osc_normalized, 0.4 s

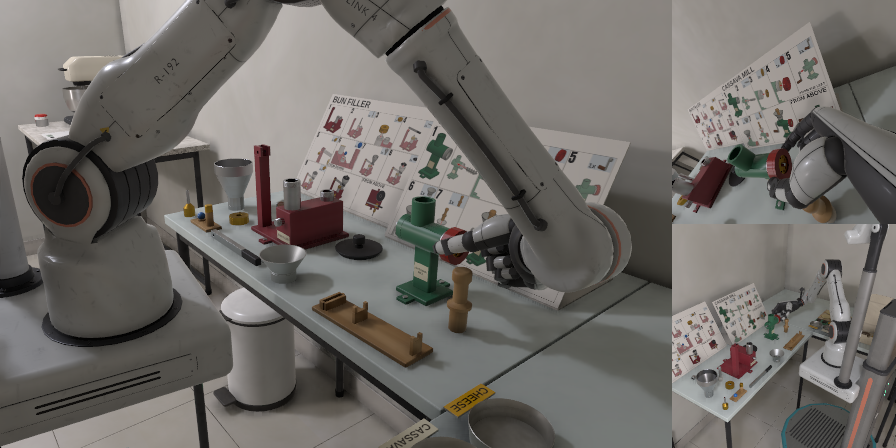R 569 -101 115, -19 89 -42, 98 14 -15, 31, tips 22 30 176, 22 104 178, 9 63 90, -14 59 81, -31 58 73. Base. Camera 13 -672 435, 47 81 -35, 87 -50 0

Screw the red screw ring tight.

[0.005, 0.000, -0.001, -0.043, 0.285, -0.007, 0.75, 0.000, 0.000, 0.000, 0.000, 0.000, 0.000, 0.000, 0.000, 0.000, 0.003, 0.009, -0.004, -0.003, 0.006, 0.002, 0.000, 0.000, 0.000]
